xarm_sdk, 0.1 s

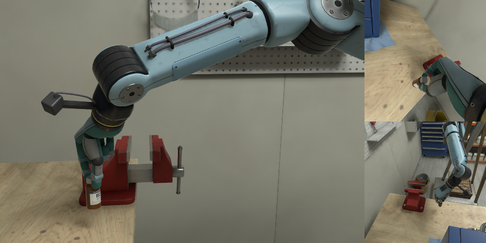R 251 775 114, 0 0 -100, 87 49 0, 7, tips 14 31 124, 17 62 125, 6 44 69, -10 40 61, -21 40 55. Camera -416 665 377, 97 -9 -23, -10 -100 0
arm.set_servo_cartesian([250.7, 774.6, 113.6, 179.8, -0.2, 119.3])
arm.set_gripper_position(61)
arm.move_thumb(14.4, 30.8, 124.0)
arm.move_index(16.5, 61.6, 125.2)
arm.move_middle(6.2, 43.7, 69.0)
arm.move_ring(-9.8, 40.0, 61.0)
arm.move_little(-20.7, 39.8, 54.8)

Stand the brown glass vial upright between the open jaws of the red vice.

arm.set_servo_cartesian([280.8, 760.6, 172.4, 180.1, 0.3, 113.3])
arm.set_gripper_position(0)
arm.move_thumb(17.2, 47.0, 118.5)
arm.move_index(18.5, 45.7, 119.5)
arm.move_middle(6.2, 43.7, 66.0)
arm.move_ring(-9.8, 41.0, 58.0)
arm.move_little(-20.7, 39.8, 52.8)
